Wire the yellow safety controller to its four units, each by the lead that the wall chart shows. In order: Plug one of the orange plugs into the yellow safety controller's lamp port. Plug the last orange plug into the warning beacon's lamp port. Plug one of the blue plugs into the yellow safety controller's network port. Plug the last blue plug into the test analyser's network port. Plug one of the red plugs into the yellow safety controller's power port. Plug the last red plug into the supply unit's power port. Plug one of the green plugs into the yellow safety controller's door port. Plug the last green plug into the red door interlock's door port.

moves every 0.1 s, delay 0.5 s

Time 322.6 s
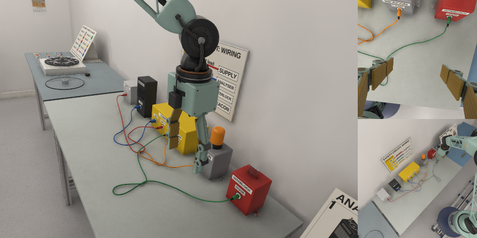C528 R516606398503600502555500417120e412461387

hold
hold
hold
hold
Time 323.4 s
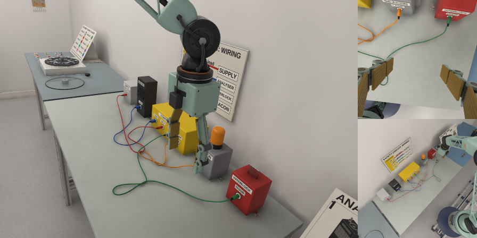C528 R516606398503600502555500417120e412462387

done
